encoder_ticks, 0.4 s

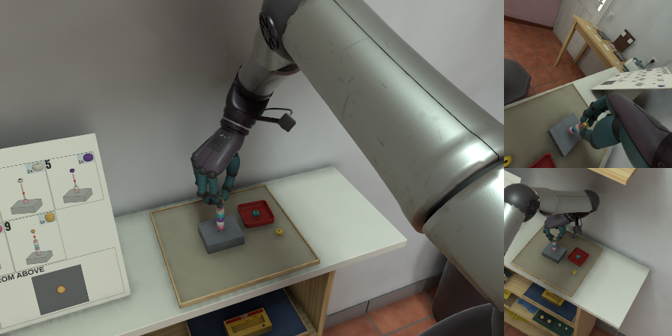R joints 8 74 -17 52 -132 -82 41, 619 -63 117, 0 0 -100, -24 97 0, 6, tips 15 36 124, 24 57 126, 7 57 125, -10 40 64, -21 40 58. Torso joints 809. Camera 70 244 630, 67 -47 -57, -56 -83 2
2144,2891,1856,2639,547,1113,2513,6,15,36,124,24,57,126,7,57,125,-10,40,64,-21,40,58,809

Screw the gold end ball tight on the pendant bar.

2153,2764,1879,2926,772,1429,2678,0,16,45,121,22,50,124,6,51,123,-10,40,60,-21,40,55,810
